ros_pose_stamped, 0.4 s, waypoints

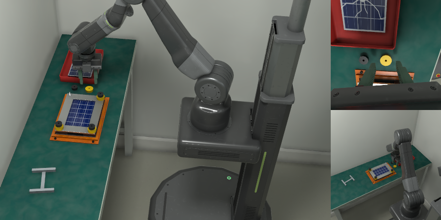R 550 -179 51, 0 0 -100, -99 -15 0, 46. Base. Camera 167 1401 1376, 3 -74 -68, -100 -8 4
pose: {position: {x: 0.5499, y: -0.1786, z: 0.0512}, orientation: {x: -0.759, y: 0.651, z: 0.000, w: 0.002}}
gripper: {position: 0.0458}
base: {forward: 0.0000, left: 0.0000, turn_left: 0.000}

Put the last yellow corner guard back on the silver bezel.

pose: {position: {x: 0.5497, y: -0.1784, z: 0.0146}, orientation: {x: -0.759, y: 0.651, z: 0.000, w: 0.002}}
